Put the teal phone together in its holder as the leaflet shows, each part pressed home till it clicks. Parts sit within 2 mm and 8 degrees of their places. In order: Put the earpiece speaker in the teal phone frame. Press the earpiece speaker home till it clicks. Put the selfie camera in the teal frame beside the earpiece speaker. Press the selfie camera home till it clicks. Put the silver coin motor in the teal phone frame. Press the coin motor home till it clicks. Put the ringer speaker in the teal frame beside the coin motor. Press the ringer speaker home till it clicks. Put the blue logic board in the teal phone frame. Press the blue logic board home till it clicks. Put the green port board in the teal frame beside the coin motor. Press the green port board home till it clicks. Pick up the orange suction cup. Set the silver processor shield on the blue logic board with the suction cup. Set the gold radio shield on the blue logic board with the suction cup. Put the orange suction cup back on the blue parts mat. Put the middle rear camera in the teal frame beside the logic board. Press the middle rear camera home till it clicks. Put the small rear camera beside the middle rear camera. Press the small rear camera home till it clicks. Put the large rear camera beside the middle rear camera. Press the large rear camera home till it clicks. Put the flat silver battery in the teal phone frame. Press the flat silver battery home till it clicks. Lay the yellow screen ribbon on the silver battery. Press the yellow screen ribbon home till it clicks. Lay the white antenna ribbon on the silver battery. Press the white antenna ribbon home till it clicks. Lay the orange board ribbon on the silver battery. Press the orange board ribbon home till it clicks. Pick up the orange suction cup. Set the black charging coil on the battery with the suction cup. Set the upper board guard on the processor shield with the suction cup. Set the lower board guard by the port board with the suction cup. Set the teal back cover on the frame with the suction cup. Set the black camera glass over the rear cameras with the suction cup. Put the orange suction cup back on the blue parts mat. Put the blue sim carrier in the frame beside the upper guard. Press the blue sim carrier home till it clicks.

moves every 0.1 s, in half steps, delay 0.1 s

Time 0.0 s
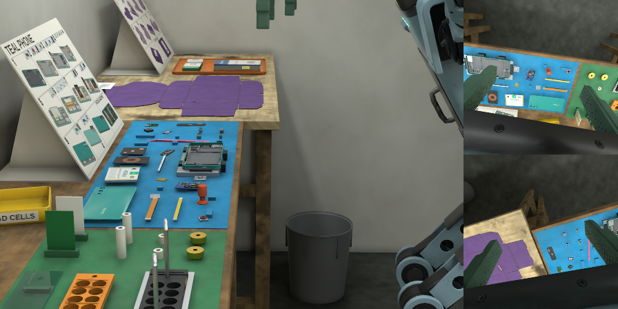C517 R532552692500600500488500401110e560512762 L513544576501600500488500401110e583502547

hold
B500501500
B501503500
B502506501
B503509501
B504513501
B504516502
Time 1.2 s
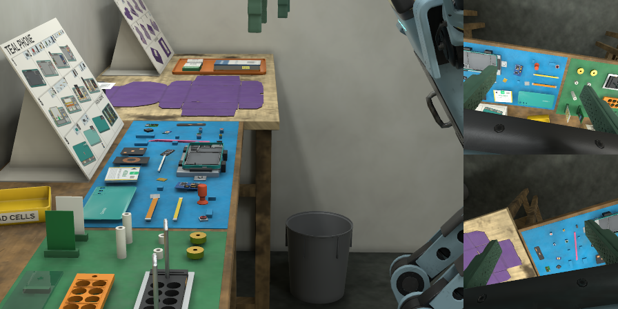C517 R527552680500600500489500401110e554512749 L509544564501600500489500401110e579502534

B509530503
B509532504
B510534504
B510535504
B511536504
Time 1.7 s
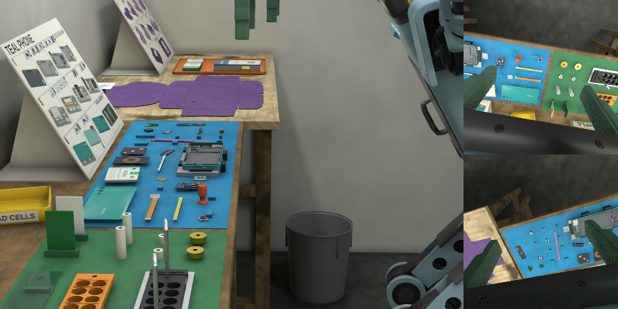C517 R520552661500600500491500400110e546512731 L503544545501600500490500400110e574502517

B511538504
B511539504
B511539504
B512539504
B512539505
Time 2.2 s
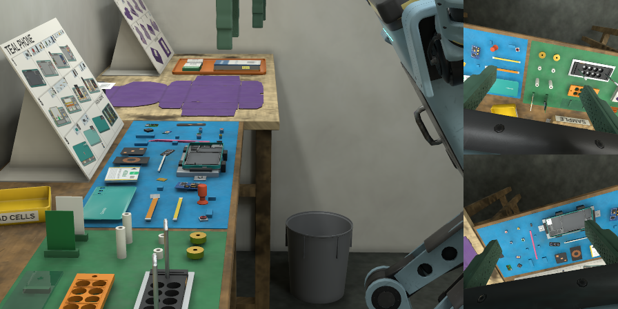C517 R511552639500600500492500400110e537512710 L496544523501600500492500400110e568502497

B511539505
B511539504
B511538504
B511537504
B510535504
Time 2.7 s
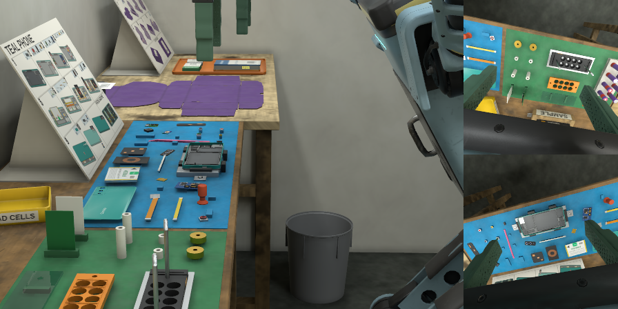C517 R503552616500600500494500400110e527512688 L490544500501600500494500400110e562502475

B510534504
B510533504
B509531503
B508529503
B508526503
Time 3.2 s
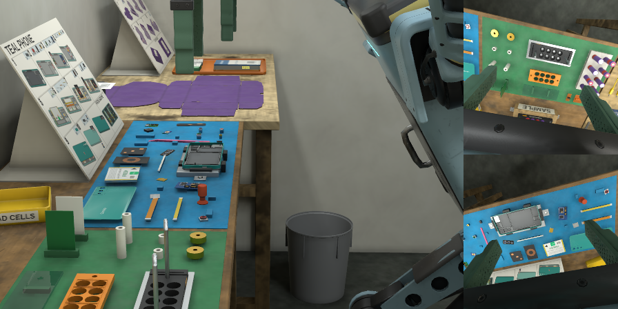C517 R496552597500600500495500400110e519512669 L485544480501600500495500400110e557502456

B507524503
B506522502
B505519502
B505516502
B504513502
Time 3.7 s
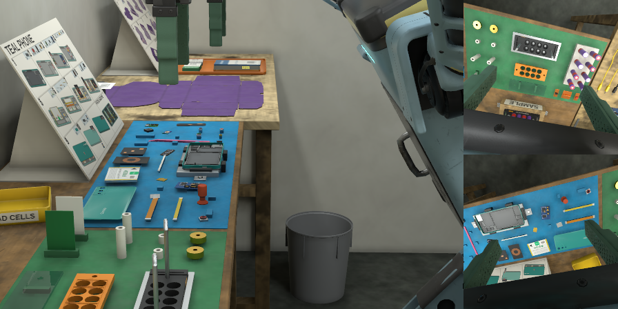C517 R492552583500600500496500400110e514512655 L482544466501600500496500400110e554502443

B503510501
B502507500
B501504500
hold
hold
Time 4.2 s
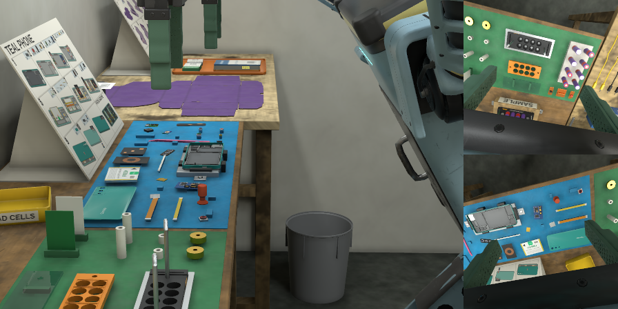C517 R490552578500600500497500400110e512512650 L481544461501600500496500400110e553502438

R501502507500504500460
R501508514501508498460
R499518534499520497460
R499532555499532495460
R500546573498542492460
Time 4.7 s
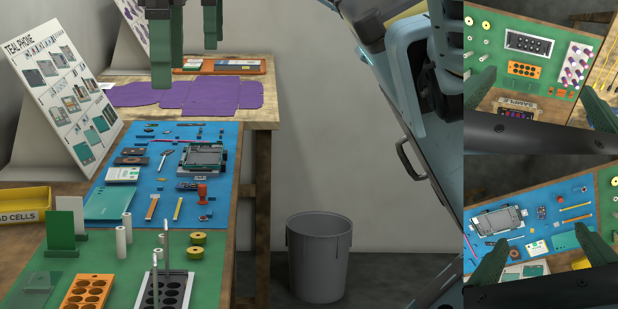C517 R491554580501600500492500400086e513513654 L481544461501600500496500400110e553502438

R499556582498546492460e525530577
R500560585498548492472e533528579
R501562583497548494500
R500562585497548494500
R502564586497550494500
